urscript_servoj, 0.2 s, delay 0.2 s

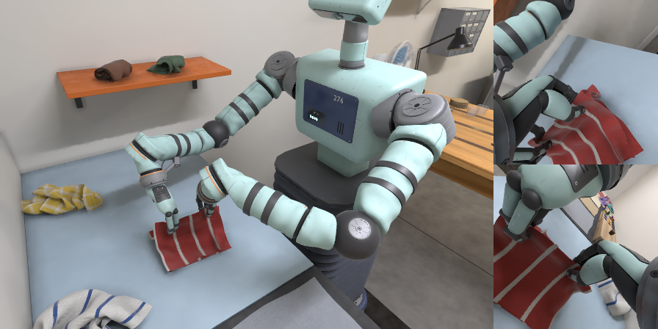R joints 56 15 -16 68 95 -108 -22, 563 -52 872, 0 1 -100, 5 100 1, 0, tips 14 36 102, 17 49 105, 4 47 104. L joints 63 26 -53 89 100 -78 -8, 461 -47 873, 0 -1 -100, 4 100 -1, 1, tips 13 -35 103, 18 -48 105, 4 -48 104. Torso joints 235. Base. Camera 731 502 1414, -49 -69 -53, -82 57 3
servoj([0.9846, 0.2577, -0.2769, 1.1813, 1.6569, -1.8780, -0.3816]) # right
rq_move(255) # right
set_thumb([0.014, 0.036, 0.102]) # right
set_index([0.017, 0.049, 0.105]) # right
set_middle([0.004, 0.047, 0.104]) # right
servoj([1.1059, 0.4584, -0.9242, 1.5491, 1.7479, -1.3688, -0.1473]) # left
rq_move(252) # left
set_thumb([0.013, -0.035, 0.103]) # left
set_index([0.018, -0.048, 0.105]) # left
set_middle([0.004, -0.048, 0.104]) # left
set_torso([0.235])
set_base([0.000, 0.000, 0.0000])

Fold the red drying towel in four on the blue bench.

servoj([1.0378, 0.2939, -0.2858, 1.2328, 1.7452, -1.9519, -0.2654]) # right
set_thumb([0.014, 0.045, 0.099]) # right
set_index([0.017, 0.041, 0.101]) # right
set_middle([0.004, 0.045, 0.103]) # right
servoj([1.1786, 0.4923, -0.9098, 1.5943, 1.8212, -1.4174, -0.0699]) # left
rq_move(255) # left
set_thumb([0.014, -0.046, 0.099]) # left
set_index([0.017, -0.040, 0.102]) # left
set_middle([0.004, -0.043, 0.103]) # left
